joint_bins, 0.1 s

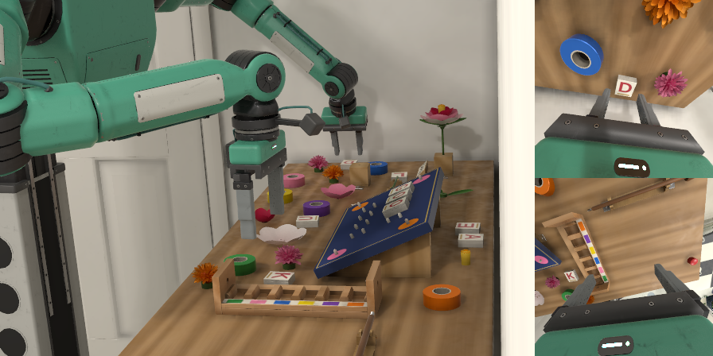R joints 57 56 -66 113 -108 94 -127, 516 -286 197, -1 -1 -100, 0 -100 1, 110. L joints 40 88 -82 88 63 -54 -67, 362 750 51, -4 37 -93, -99 -11 1, 49. Torso joints 756. Base. Camera 972 -1443 578, -35 90 -25, 94 34 -8

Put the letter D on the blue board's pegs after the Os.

128 128 128 128 128 128 128 255 128 128 128 128 128 128 128 114 128 128 128 128
